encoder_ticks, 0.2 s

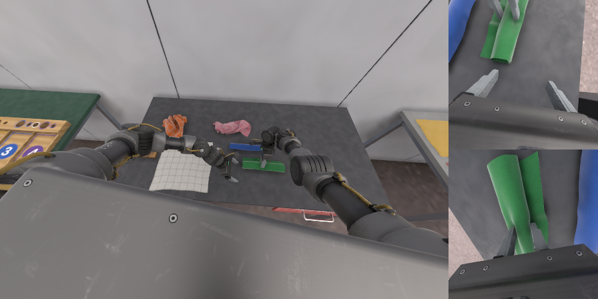R joints 43 -6 -12 23 -45 -82 -42, 519 -128 829, -31 -4 -95, 94 11 -31, 31. L joints 48 22 -98 83 -28 -14 49, 431 17 843, 8 -56 -82, -99 -15 0, 100. Torso joints 944. Base. Head 12 60. Camera 115 14 1622, 49 10 -87, 21 -98 0
2540,1985,1912,2305,1539,1118,1575,31,2597,2300,936,2993,1731,1885,2603,100,944,0,0,2048,2185,2731

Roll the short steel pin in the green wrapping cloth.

2566,1976,1910,2244,1596,1130,1523,25,2598,2300,936,2994,1731,1884,2604,100,943,0,0,2048,2185,2731
